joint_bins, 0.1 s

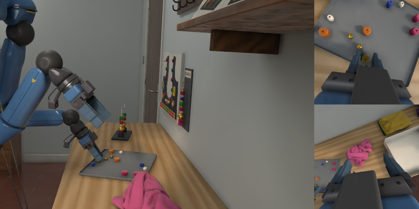R joints 3 10 138 2 -103 -1, 536 -230 315, 70 0 -71, 0 -100 0, 94. L joints -3 -21 116 -8 -61 14, 433 226 31, 56 9 -82, 16 -99 0, 35. Torso joints 711. Camera 720 -1113 515, -2 99 -16, 100 3 5

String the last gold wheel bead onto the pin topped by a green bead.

128 128 128 128 128 128 255 128 128 127 128 129 128 0 128
